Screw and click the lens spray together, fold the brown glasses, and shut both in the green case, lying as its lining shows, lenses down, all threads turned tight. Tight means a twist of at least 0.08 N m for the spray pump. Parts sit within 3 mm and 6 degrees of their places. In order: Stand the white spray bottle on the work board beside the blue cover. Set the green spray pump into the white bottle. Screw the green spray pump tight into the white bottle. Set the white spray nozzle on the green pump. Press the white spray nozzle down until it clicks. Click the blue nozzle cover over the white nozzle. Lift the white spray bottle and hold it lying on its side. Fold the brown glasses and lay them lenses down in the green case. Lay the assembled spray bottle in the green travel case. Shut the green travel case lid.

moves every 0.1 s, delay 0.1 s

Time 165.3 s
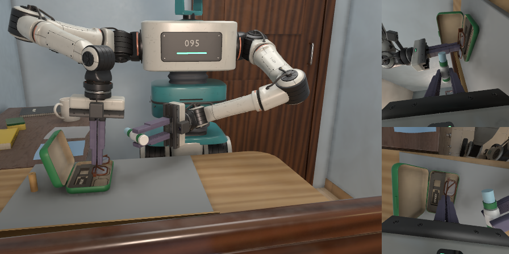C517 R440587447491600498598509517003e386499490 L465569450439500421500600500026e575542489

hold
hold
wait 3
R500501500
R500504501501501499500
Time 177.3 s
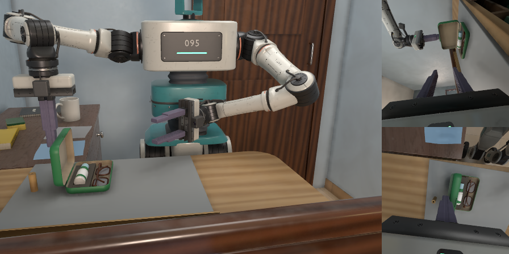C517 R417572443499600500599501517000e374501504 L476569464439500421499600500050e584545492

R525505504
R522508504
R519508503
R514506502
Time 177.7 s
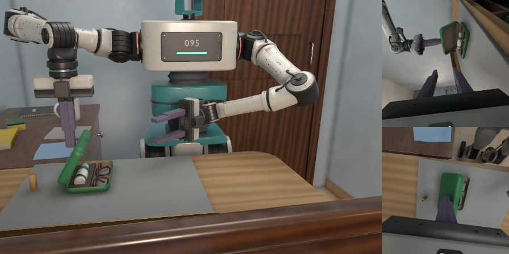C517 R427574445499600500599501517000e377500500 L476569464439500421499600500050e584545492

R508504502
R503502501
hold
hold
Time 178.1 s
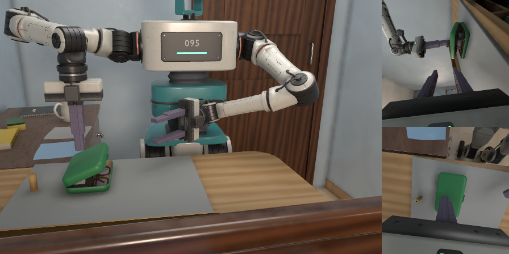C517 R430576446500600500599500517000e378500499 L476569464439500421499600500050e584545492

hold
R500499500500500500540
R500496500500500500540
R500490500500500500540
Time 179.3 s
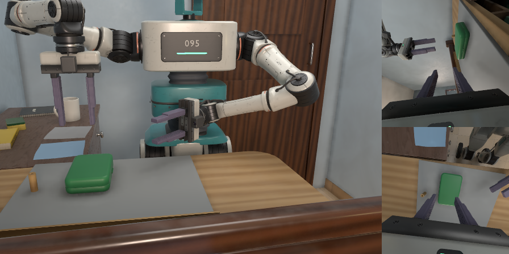C517 R430558446500600500599500517060e379494500 L476569464439500421499600500050e584545492

hold
hold
hold
hold
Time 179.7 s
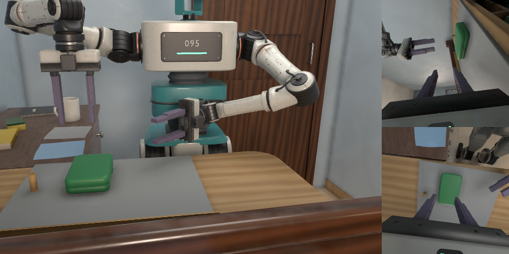C517 R430558446500600500599500517060e379494500 L476569464439500421499600500050e584545492

hold
hold
hold
hold
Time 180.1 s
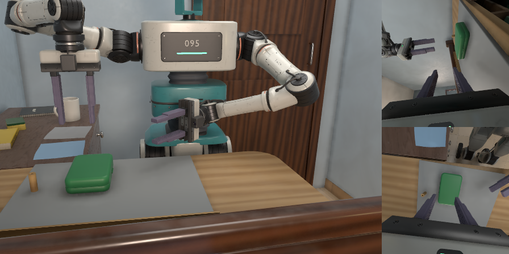C517 R430558446500600500599500517060e379494500 L476569464439500421500600500050e584545492

done
